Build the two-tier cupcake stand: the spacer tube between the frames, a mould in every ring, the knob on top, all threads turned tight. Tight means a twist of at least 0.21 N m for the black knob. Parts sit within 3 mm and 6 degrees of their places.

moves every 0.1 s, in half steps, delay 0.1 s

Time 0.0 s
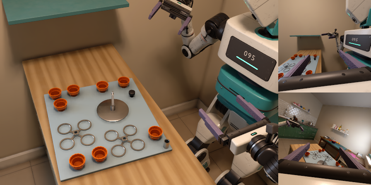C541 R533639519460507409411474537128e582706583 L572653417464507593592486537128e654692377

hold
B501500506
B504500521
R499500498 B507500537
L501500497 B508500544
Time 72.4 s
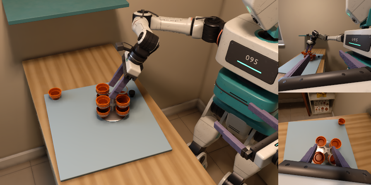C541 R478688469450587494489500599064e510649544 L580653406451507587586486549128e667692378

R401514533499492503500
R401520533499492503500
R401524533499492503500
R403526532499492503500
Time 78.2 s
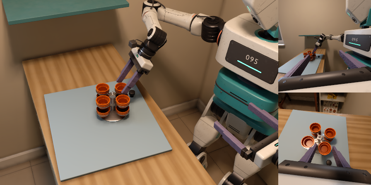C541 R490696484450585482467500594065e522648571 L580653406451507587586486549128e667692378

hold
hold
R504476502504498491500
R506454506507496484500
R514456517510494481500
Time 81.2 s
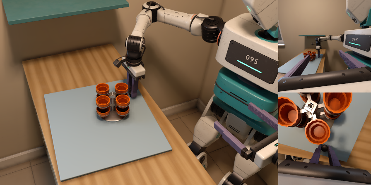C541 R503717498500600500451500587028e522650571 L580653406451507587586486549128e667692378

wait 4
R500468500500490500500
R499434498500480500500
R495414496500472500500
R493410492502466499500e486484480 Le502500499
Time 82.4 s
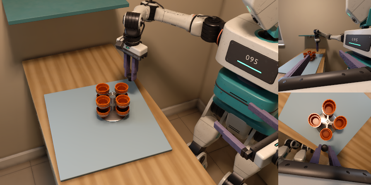C541 R499689494500600500423500563028e518646564 L580653406451507587586486549128e667692378

R451468438500464500500e473480428
R445494430501464502500e476472429 Le500498500
R442510429499464503500e481476430
R448520437499468503500
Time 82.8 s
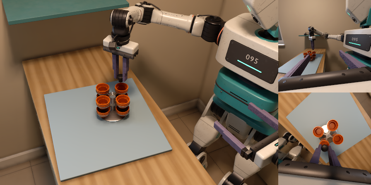C541 R487683479501600501407501537028e511640545 L580653406451507587586486549128e667692378

R466528460499478503500
R483530482498488501500
R493520495498496501500
hold
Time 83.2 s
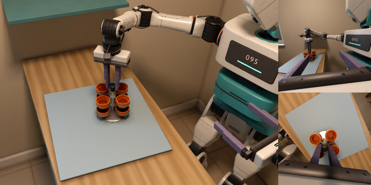C541 R482688473501600500403500526028e509641540 L580653406451507587586486549128e667692378

hold
hold
R501506502
R503512501
R503516501
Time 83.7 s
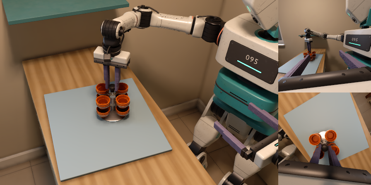C541 R482689473500600500403500526028e510642540 L580653406451507587586486549128e667692378

R500516500
R500518500
R500512500
hold
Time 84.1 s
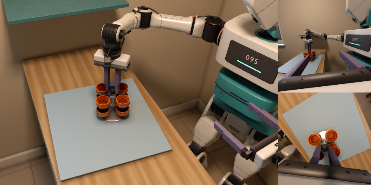C541 R482692473500600500404500526028e510643541 L580653406451507587586486549128e667692378

hold
R500508500500540500500
R500508500500582500500
R500508500500598500500
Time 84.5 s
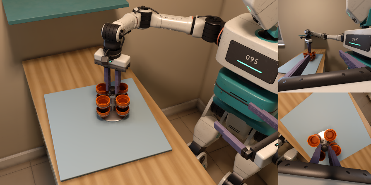C541 R482692473500600500415500553028e510643541 L580653406451507587586486549128e667692378

R500508500500598500500
R500508500500598500500
R500508500500600500500
R500508500500600500500e500496500
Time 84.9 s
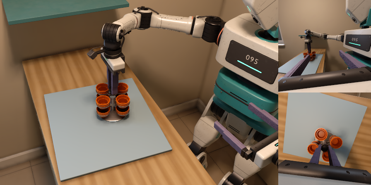C541 R482692473500600500464500593028e510644541 L580653406451507587586486549128e667692378

R500508500500600500500
R500508500500598500500
R500508500500598500500
R500508500500600500500
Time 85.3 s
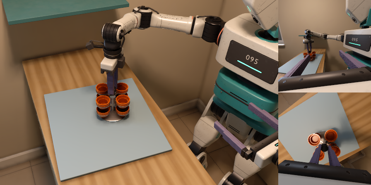C541 R482692473500600500544500590028e510643541 L580653406451507587586486549128e667692378

R500508500500600500500
R500508500500600500500
R500508500500600500500
R500508500500598500500e501496502
